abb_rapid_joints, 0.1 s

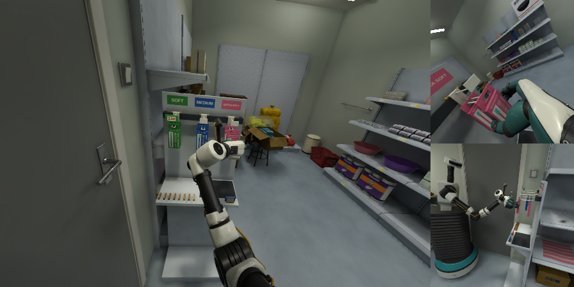R joints 55 15 83 -52 -81 126, 633 -503 323, 82 -50 -29, -52 -85 1, 50, tips 15 14 124, 24 79 125, 6 79 125, -10 42 56, -22 42 51. Torso joints 206. Base. Head -35 16. Camera 159 -56 602, 73 -54 -41, -56 -82 10
MoveAbsJ [55.4,15.5,83.0,-51.6,-80.9,126.3], vmax, fine, tool0;
g_MoveTo 49.6;
Set_thumb [15.1,14.1,124.4];
Set_index [23.6,78.7,125.3];
Set_middle [6.3,78.7,125.2];
Set_ring [-10.1,42.5,56.2];
Set_little [-21.7,41.6,51.4];
Set_torso [206.0];
Set_base [0.0,0.0,0.0];
Set_head [-34.6,16.0];

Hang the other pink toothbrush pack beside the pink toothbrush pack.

MoveAbsJ [56.7,15.8,79.5,-51.8,-79.6,127.9], vmax, fine, tool0;
g_MoveTo 34.9;
Set_thumb [16.1,29.0,122.4];
Set_index [23.0,70.6,124.4];
Set_middle [5.7,71.6,123.2];
Set_ring [-10.4,42.0,55.9];
Set_little [-21.1,40.8,51.9];
Set_base [0.1,-0.1,0.0];
Set_head [-34.4,16.0];
